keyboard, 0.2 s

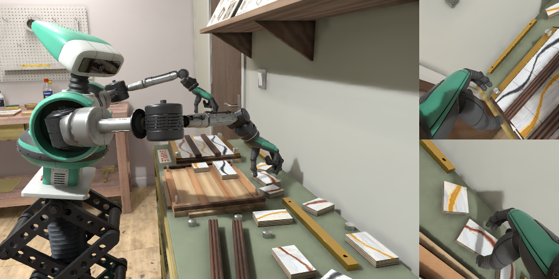R 187 407 1108, 4 99 -10, 94 0 35, 62, tips 15 8 124, 24 85 126, 6 85 125, -10 40 66, -21 39 60. L -26 293 1626, 0 100 -1, -100 0 10, 64, tips 15 -7 124, 24 -87 126, 6 -86 125, -10 -40 66, -21 -39 60. Base. Camera 463, 0 25 97, 100 2 0

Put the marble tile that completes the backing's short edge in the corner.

R> f12 x10 thumb 1 4 0 index 0 -3 0 middle -1 -3 0 ring 0 0 -2
